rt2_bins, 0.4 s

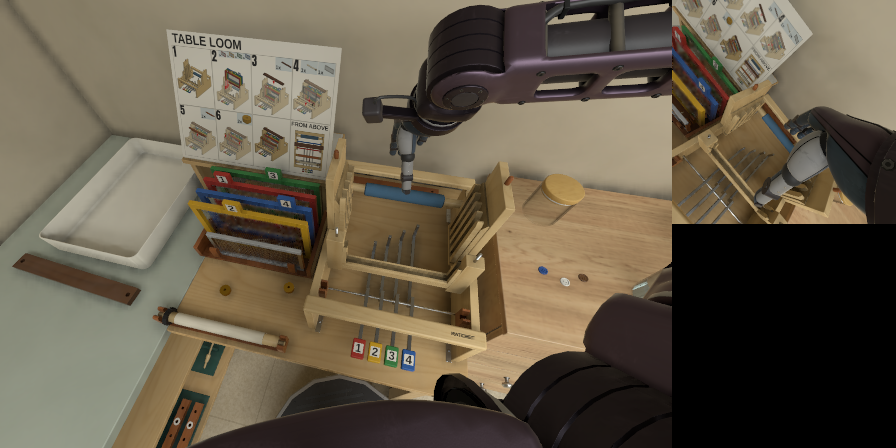R 423 -167 1168, -17 3 -98, 97 -17 -17, 81, tips 13 -10 103, 18 89 104, 3 90 105, -11 90 102, -24 88 86. Base. Head -10 56. Camera 124 -12 1486, 55 -10 -83, -17 -99 0

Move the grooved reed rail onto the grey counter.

0 124 127 129 128 127 128 0 128 128 128 128 128 128 128 128 128 128 128 128 128 128 128 143 135 123 128 128
